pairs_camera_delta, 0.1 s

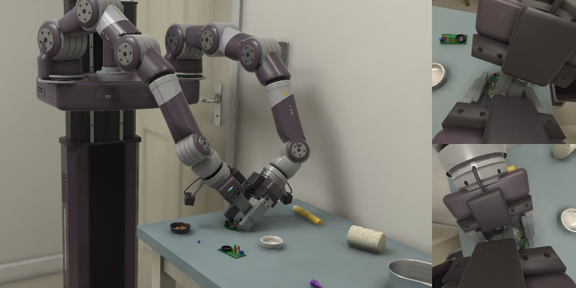R 84 168 1447, 61 70 37, 32 21 -92, 4. L 53 183 1433, -66 73 -19, -47 -20 86, 69. Camera 493, 4 -98 -21

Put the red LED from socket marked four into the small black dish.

R: position x=+0 y=-10 z=-3 rotation rx=+0.0 ry=+0.0 rz=-0.1 grip=-4 | L: position x=+0 y=+1 z=+0 rotation rx=+0.1 ry=+0.0 rz=-0.1 grip=-3
